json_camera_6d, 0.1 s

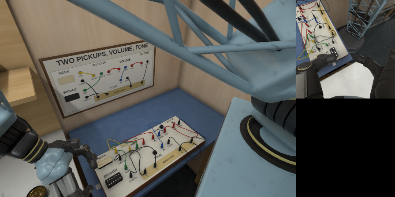R -180 253 504, 60 62 52, 9 58 -81, 51, tips 0 -38 162, 30 125 157, 0 37 165, -30 125 157. Base. Camera 724, 2 -81 -59
{"arm": {"position": [-0.180, 0.253, 0.504], "rotation": [0.798, -0.528, -0.290, 0.095, 0.585, -0.806], "gripper": 0.051, "thumb": [0.000, -0.038, 0.162], "index": [0.030, 0.125, 0.157], "middle": [0.000, 0.037, 0.165], "ring": [-0.030, 0.125, 0.157]}, "base": [0.000, 0.000, 0.000]}

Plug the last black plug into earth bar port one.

{"arm": {"position": [-0.179, 0.213, 0.473], "rotation": [0.869, -0.443, -0.220, 0.095, 0.586, -0.805], "gripper": 0.072, "thumb": [0.000, -0.050, 0.176], "index": [0.030, 0.125, 0.157], "middle": [0.000, 0.047, 0.178], "ring": [-0.030, 0.125, 0.157]}, "base": [0.000, 0.000, 0.000]}
